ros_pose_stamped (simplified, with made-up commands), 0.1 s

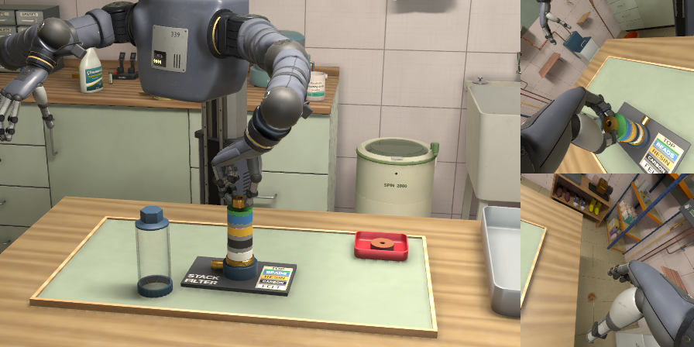R 593 7 241, 0 0 -100, 100 0 0, 96, tips 15 -12 123, 21 106 124, 4 106 125, -13 107 122, -28 104 102. L 529 539 179, 0 0 -100, 1 100 0, 22, tips 15 -28 124, 24 -65 125, 6 -65 125, -10 -43 56, -22 -41 51. Base. Camera 1605 1353 693, -77 -55 -33, -58 81 0
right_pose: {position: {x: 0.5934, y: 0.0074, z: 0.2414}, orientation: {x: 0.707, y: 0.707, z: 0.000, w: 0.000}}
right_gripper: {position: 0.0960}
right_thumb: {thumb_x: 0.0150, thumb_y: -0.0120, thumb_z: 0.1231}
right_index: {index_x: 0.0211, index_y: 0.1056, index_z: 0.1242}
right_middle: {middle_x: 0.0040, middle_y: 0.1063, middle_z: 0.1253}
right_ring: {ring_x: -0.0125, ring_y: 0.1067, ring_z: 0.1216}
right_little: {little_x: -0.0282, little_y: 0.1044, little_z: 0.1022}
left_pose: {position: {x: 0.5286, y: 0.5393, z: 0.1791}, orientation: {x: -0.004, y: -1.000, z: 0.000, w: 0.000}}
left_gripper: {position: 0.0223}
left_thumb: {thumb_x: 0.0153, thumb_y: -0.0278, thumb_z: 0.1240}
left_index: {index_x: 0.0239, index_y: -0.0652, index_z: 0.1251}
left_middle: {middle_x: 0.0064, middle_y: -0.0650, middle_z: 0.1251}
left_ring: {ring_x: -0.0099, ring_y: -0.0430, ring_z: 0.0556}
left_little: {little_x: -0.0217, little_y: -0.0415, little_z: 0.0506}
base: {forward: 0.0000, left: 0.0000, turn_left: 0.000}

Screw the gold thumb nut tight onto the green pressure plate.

right_pose: {position: {x: 0.5935, y: 0.0075, z: 0.2413}, orientation: {x: 0.707, y: 0.707, z: 0.000, w: 0.000}}
left_pose: {position: {x: 0.5283, y: 0.5400, z: 0.1788}, orientation: {x: -0.005, y: -1.000, z: 0.000, w: 0.001}}
left_gripper: {position: 0.0078}
left_thumb: {thumb_x: 0.0143, thumb_y: -0.0377, thumb_z: 0.1220}
left_index: {index_x: 0.0229, index_y: -0.0601, index_z: 0.1241}
left_middle: {middle_x: 0.0064, middle_y: -0.0600, middle_z: 0.1241}
left_ring: {ring_x: -0.0100, ring_y: -0.0428, ring_z: 0.0556}
left_little: {little_x: -0.0212, little_y: -0.0410, little_z: 0.0515}
base: {forward: 0.0001, left: 0.0000, turn_left: 0.000}
